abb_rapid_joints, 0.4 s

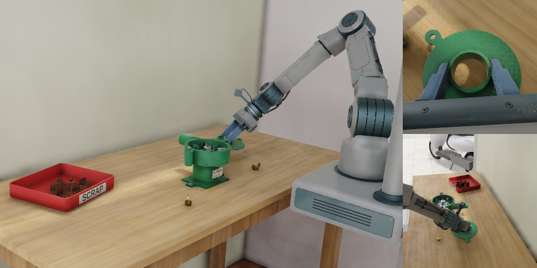R joints 59 50 52 119 23 11 85, 574 -22 77, 45 52 -73, 75 -66 0, 55. Torso joints 486. Base. Camera -473 1437 574, 60 -76 -26, -77 -63 6
MoveAbsJ [59.0,49.9,51.6,119.1,22.9,11.0,84.6], vmax, fine, tool0;
g_MoveTo 55.5;
Set_torso [485.9];
Set_base [0.0,0.0,0.0];

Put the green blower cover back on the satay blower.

MoveAbsJ [61.2,35.6,59.6,124.3,29.6,15.0,90.6], vmax, fine, tool0;
g_MoveTo 45.4;
